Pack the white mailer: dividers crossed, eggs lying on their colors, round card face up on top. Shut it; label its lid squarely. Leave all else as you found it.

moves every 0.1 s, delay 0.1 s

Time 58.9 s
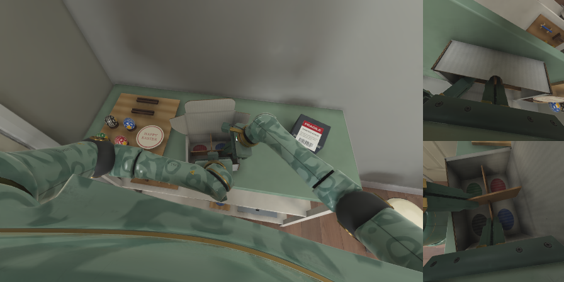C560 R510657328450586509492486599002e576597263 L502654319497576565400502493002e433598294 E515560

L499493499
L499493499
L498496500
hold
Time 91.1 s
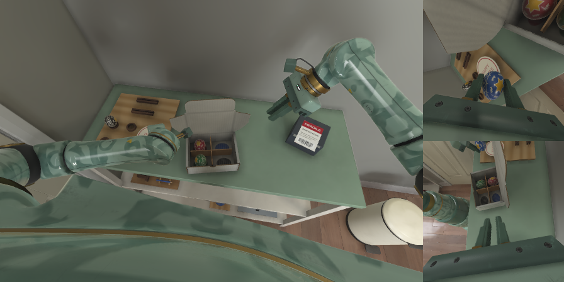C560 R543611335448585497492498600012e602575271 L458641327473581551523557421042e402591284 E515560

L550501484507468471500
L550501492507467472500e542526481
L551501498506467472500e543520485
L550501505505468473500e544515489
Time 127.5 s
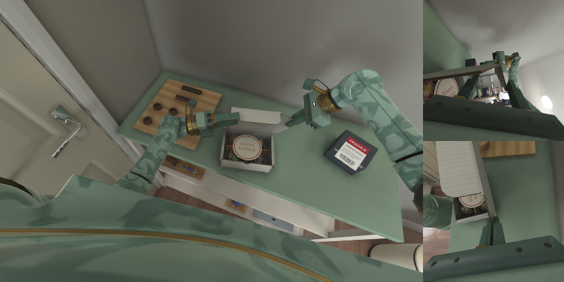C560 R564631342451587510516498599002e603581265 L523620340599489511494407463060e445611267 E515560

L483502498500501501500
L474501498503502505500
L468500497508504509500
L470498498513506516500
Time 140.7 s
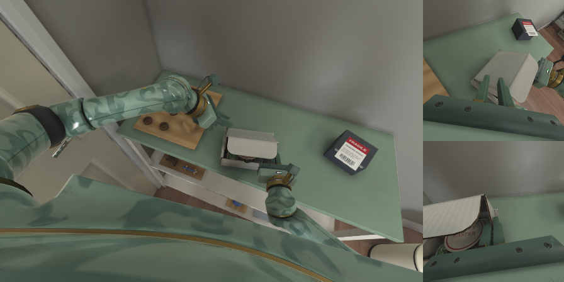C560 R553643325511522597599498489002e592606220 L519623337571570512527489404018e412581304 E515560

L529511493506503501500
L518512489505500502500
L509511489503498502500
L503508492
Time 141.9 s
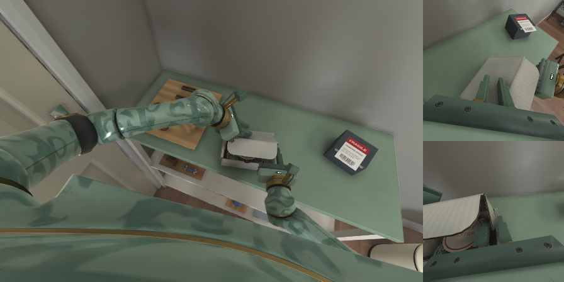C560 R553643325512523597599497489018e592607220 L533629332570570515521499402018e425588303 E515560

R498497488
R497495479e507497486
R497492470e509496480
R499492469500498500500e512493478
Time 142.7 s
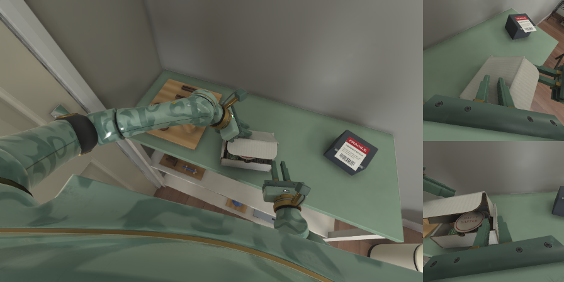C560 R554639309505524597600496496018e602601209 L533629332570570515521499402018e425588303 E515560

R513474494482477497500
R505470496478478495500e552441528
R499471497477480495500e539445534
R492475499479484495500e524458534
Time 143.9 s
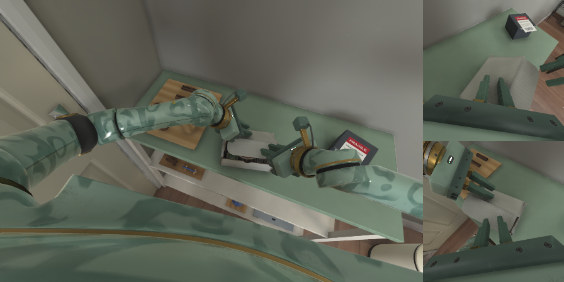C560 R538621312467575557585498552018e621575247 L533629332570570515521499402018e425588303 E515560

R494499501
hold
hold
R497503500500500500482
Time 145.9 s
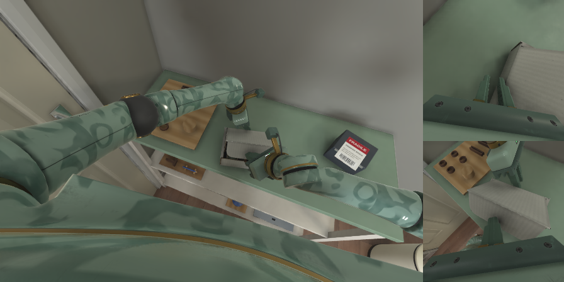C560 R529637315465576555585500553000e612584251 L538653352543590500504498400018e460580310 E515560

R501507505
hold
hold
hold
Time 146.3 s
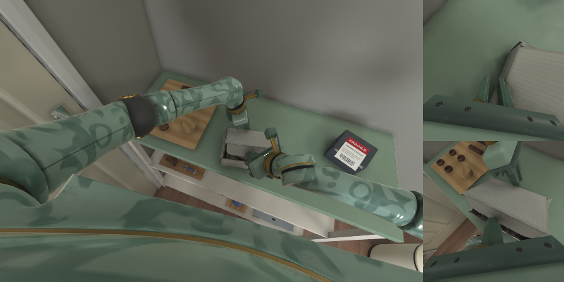C560 R529640316465576555584500553000e611585251 L538653352543590500504498400018e459580310 E515560

R501504500500500500500
R501508499
R501512499
R501514498500500500500
R500515497
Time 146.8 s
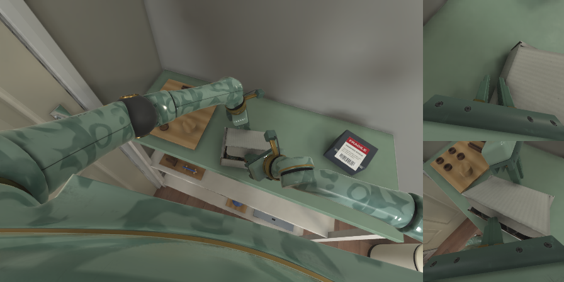C560 R529642315465576555584500554000e611586250 L538653352543590500504498400018e459580310 E515560

R500514496
R500510495
R500506493
R499504491
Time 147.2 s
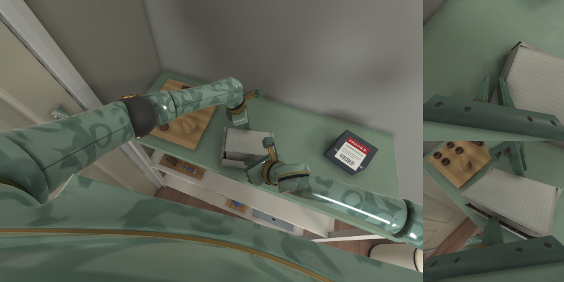C560 R529648313464576555584500554000e610588248 L538653352543590500504498400018e459580310 E515560

R499501491
R499500493
hold
hold
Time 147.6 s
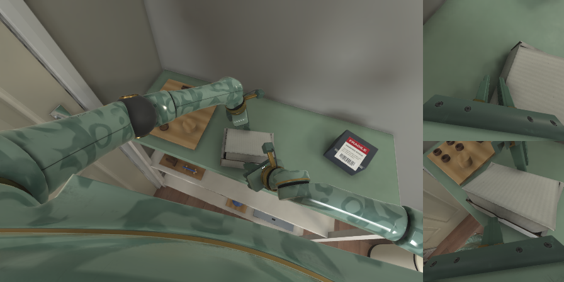C560 R528649310465576555584500554000e610589245 L538653352543590500504498400018e459581310 E515560

hold
R505498496502501496522 L500493501
R512498491505502490500 L500485501
R523497484509504483500 L501475499501499498500
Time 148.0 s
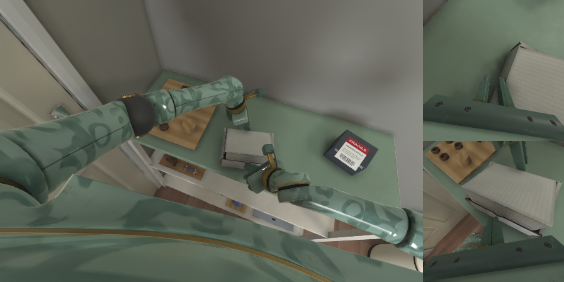C560 R530648309469576557585495553015e610589244 L538651352543590500504498400018e459580310 E515560

R532494478513506476500e501509475 L501469493501499496500
R540490478514507473500e503507473 L499469481500500493500
R546488480514506473500e505503473 L498474469500500492500
R551488485513504474500e511496476 L497481460500500494500
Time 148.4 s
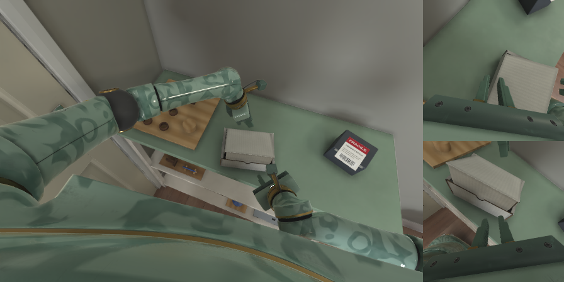C560 R545645301499570572581459541022e611592235 L538639346549587501505499400018e449579313 E515560

R555487489511503475500e515490479 L496486455500500497500
R557487491510502476500e517486481 L495493458
R557487492510502476500e518483483 L496500464
R557489495510501477500e517481487 L497509473
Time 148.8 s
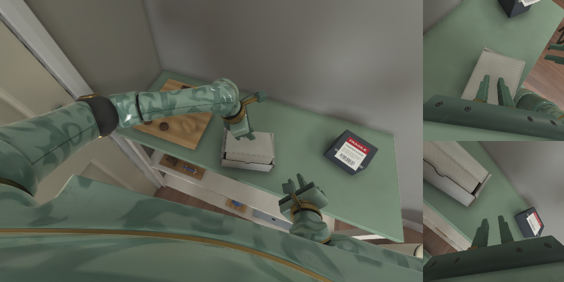C560 R568640296524552582562427529022e617588225 L536633329553585502505499400018e437582311 E515560

R556492500509499478500e516480490 L498514482
R555497507508497480500e514481495 L498518488
R553501512508495481500e512483499 L499519492
R550503514507495483500e508487502 L499519494
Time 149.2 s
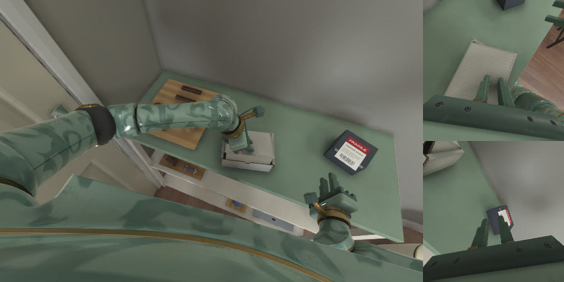C560 R592638298535531588535408518022e624579221 L535640322553585501505498400018e435585308 E515560

R545503514506495484500 L499518495
R534502510504496488500 L499515496
R522501506503497493500 L499512497
R510500503 L499508498
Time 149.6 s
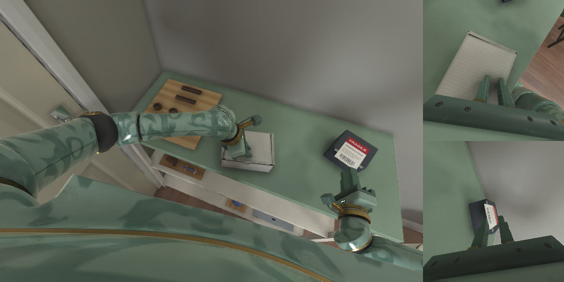C560 R608640303533516593515402512022e627575222 L535647320553585501505498400018e435589305 E515560

R503500501500500499500 L499505499
L499503500500500500500
hold
hold
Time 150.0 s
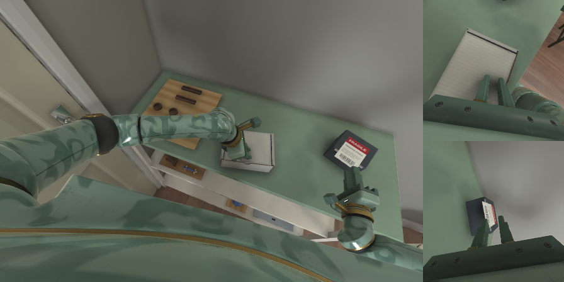C560 R610640304533515593512401511022e627575222 L535648320553585501505499400018e436589304 E515560

hold
R500503501500500500496 L499499500
R501506504501500500500 L499496500
R503510508502500499500 L499490501
R504512512 L497484503500499500500
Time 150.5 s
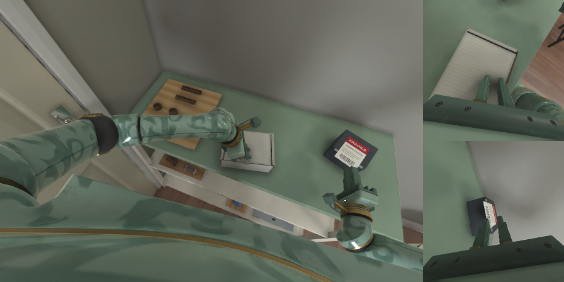C560 R610641305533515593513401511018e626576223 L535648320553585501505498400018e435589305 E515560

R505512514501500500500 L490480509500497499500
R506509515501500500500 L482477516500495499500
R506505514 L473478523500495499500
R505501512500500500500 L466482529500496499500
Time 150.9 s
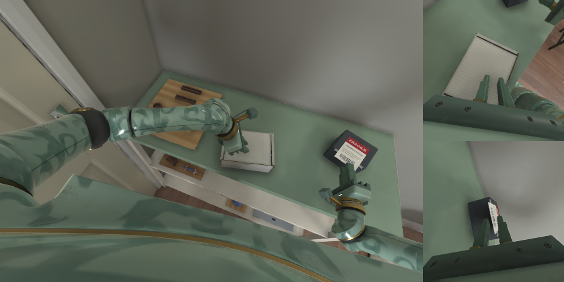C560 R612646311533512594512401509018e623581227 L531640324554584503509498400018e430586307 E515560

R504500509 L463489531500497499500
R503500506 L465494530
L474497523
L483498514
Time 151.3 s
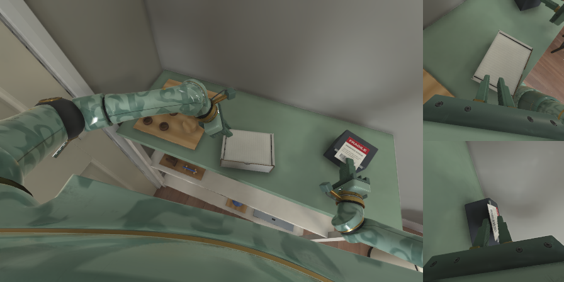C560 R615647315533512594512401509018e622581229 L516634336554584506513499401018e418580308 E515560

L492499506
L497499502
hold
hold
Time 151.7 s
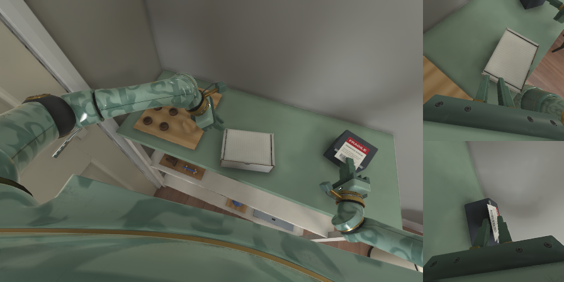C560 R614647315533512594512401509018e622581229 L511634340554584506513498401018e415578308 E515560

R500499500500500500497
hold
R500499500500500500497
R500500500500500500497
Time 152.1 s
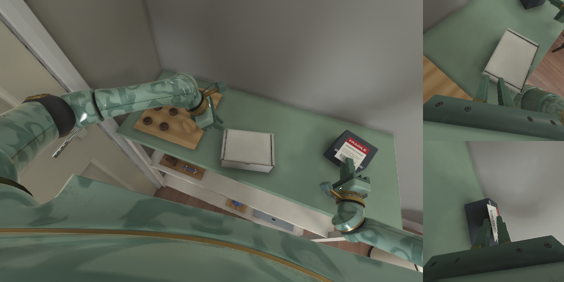C560 R614647315533512594512401509015e622581229 L511634340554584506513499401018e415578308 E515560

R500500500500500500497
R500500499500500500497
R499499499500500500497
hold
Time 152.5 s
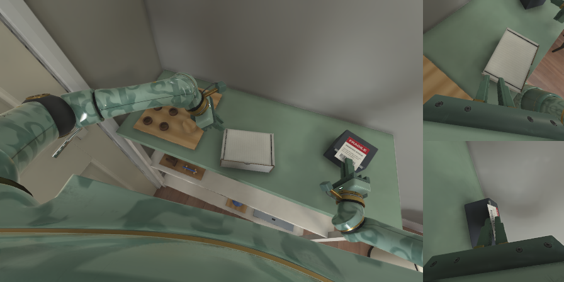C560 R615647315533512594512401509008e622581229 L511634340554584506513499401018e415578308 E515560

R500500500500500500497
hold
L500500500
hold
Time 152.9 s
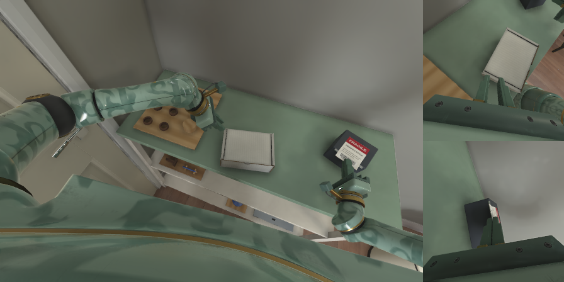C560 R615647315533512594511401509000e623581229 L511634340554584506513499401018e415578308 E515560

R501500500
hold
R501499500
R501495500
R500489500501500500500e506493501
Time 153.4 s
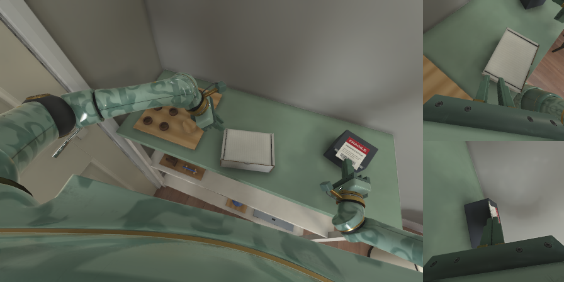C560 R614646315533512594512401509000e623581229 L511634340554584506513499401018e415578308 E515560

R500481500502500498500
R498476500503500497500
R493473500504498496500
R484474501505496496500
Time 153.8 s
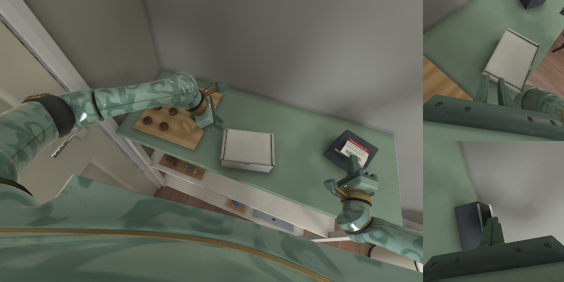C560 R614638315533508594509401506000e625577228 L511634340554584506513499401018e415578308 E515560

R471480503504492497500
R458489504502488498500
R449496505500486499500e496503510
R444499505500485500500e494505514
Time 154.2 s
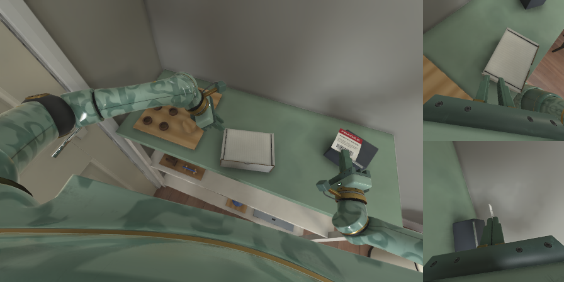C560 R600631316520503598504400502000e626575228 L511634340554584506513499401018e415578308 E515560

R443499505500484500500e493506515
R443500504499484500500e492507515
R443500504499484500500e491507516
R444500504499484500500e490507518
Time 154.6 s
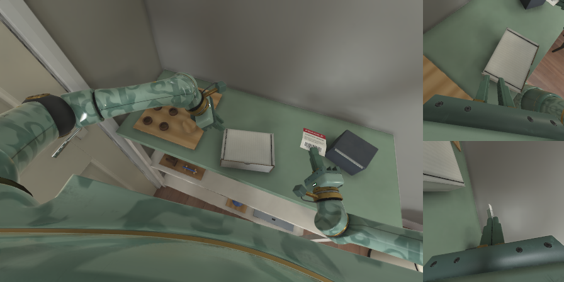C560 R576630318498504600503400504000e623578234 L511634340554584506513499401018e415578308 E515560

R444500504499484500500e489507520
R444500504500485500500e487507521
R447501504499487500500e484509521
R450503504499490500500e481511519
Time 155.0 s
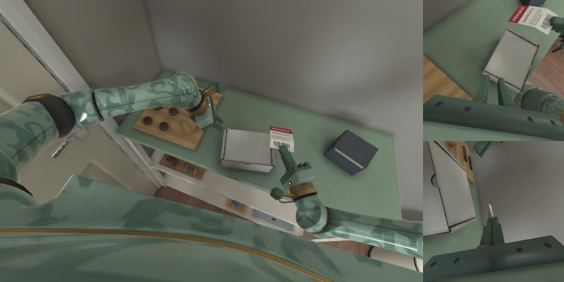C560 R551630319476504597502400505000e618582242 L511634340554584506513499401018e415578308 E515560

R455506504499494501500e478514517
R462508504499498500500e477515514
R473506502498500500500
R483504501
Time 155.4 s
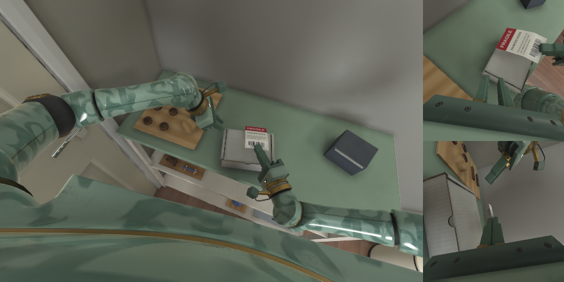C560 R534633320469505595502400506000e609587249 L511634340554584506513499401018e415578308 E515560

R492502501
R498500500
hold
hold
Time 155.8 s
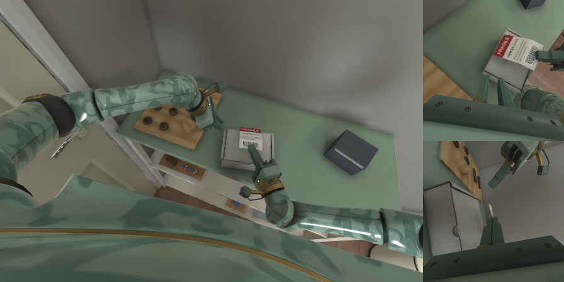C560 R530633321469506595502400507000e606590251 L511634340554584506513499401018e415578308 E515560

R500501500
R500503500499500500500 L501500500
R500505500498500500500 L506501499
R501507499498500500500 L514502499500501501500
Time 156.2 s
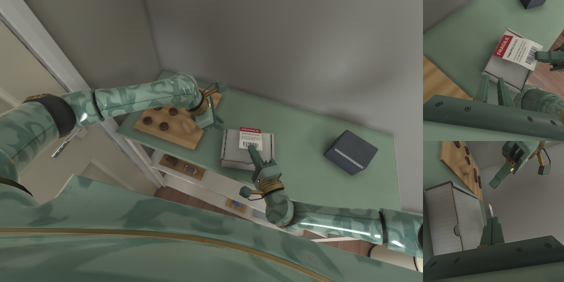C560 R530634321469507595502400508000e606590251 L512634340554584506513499401018e415578308 E515560

R501509499497500500500 L527504498500503501500
R500510498496499500500 L539506497501504501500
R500511498495500500500 L545508497501504502500
R500512497495500501500 L544508497501504502500
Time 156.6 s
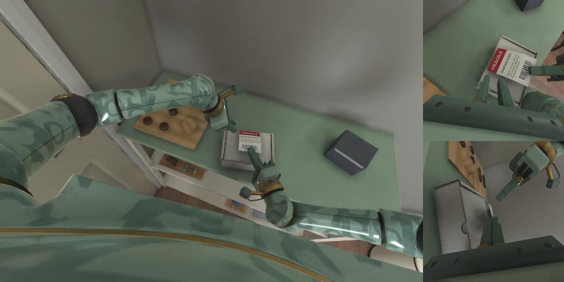C560 R531638320468512594502401513000e605590250 L525636339553585504509499400018e426580310 E515560

R500512496495500501500 L534508498501503501500
R500511496495500501500 L522509498501502500500
R499508498496500500500 L510510499501501500500
R499505499 L502511499
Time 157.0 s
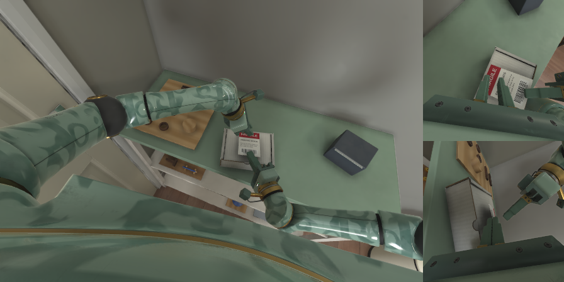C560 R530643319468518593503402520000e605591250 L538640339552585503505500400018e441582311 E515560

R500503499499500500500 L499511500
R500501499 L500511500
L500511500
L500510499
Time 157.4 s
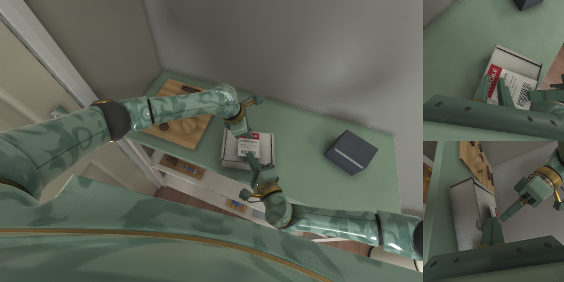C560 R530645319468520593503402522000e604591250 L538645339552585503505501400018e443584310 E515560

L500507500
L500504500
L499503500
hold
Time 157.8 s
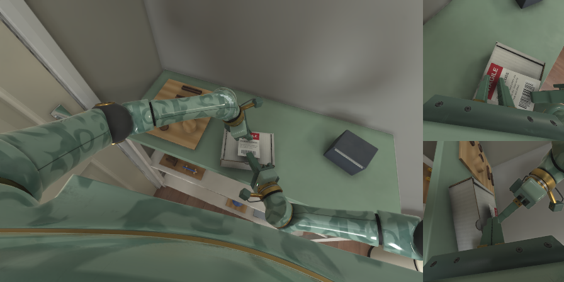C560 R531645319468520593503402522000e604591250 L538648339552585503505500400018e444585309 E515560

hold
R500500499500500500509
hold
hold
hold
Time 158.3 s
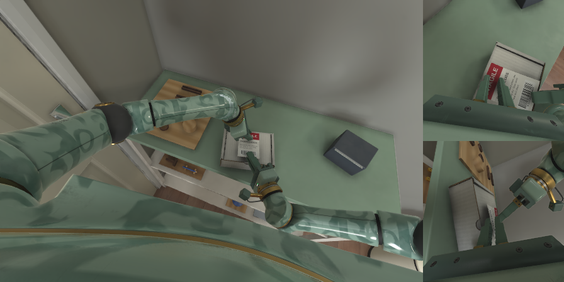C560 R530645319468520593503402522008e604591250 L538648339553585503505501400018e444585309 E515560

R500499498
R500499494
R501498489e504499498
R501498486
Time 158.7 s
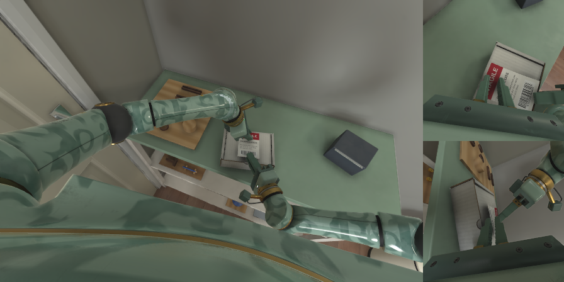C560 R530644317469520593503402522008e605591249 L538648339553585503505501400018e444585309 E515560

R503497484 L499501500
R506496481 L499499500
R515491481 L499495499
R528485484 L499489497
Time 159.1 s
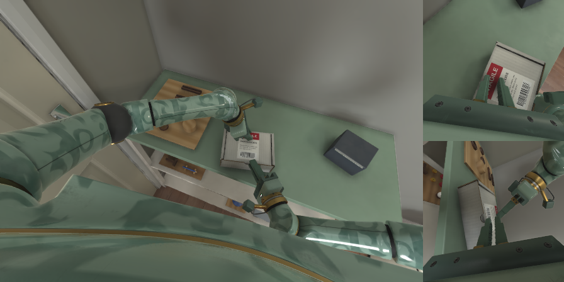C560 R533643310468520593503403522008e608590246 L538647339552585503505501400018e444585309 E515560

R538480487e531473485 L499488488
R543477488e533467484 L498490474
R539478490 L496496467
R530483493 L496503470
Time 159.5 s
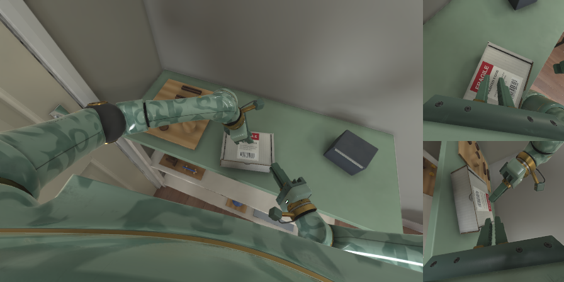C560 R549634304469520593503403522008e620580239 L537643331552585503505501400018e440585309 E515560

R519490496 L496509479
R508496498 L498511490
R502499500 L499510497
L500507500
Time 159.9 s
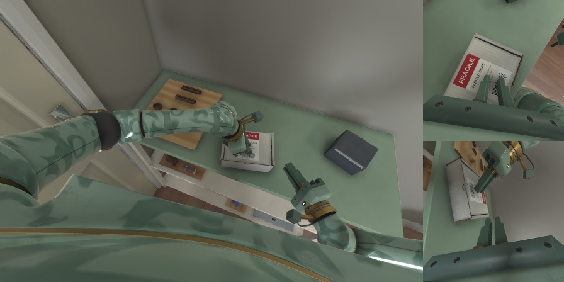C560 R556631303468520593503403522008e627573234 L536647324552585503505501400018e437588306 E515560

L501504500
hold
hold
hold
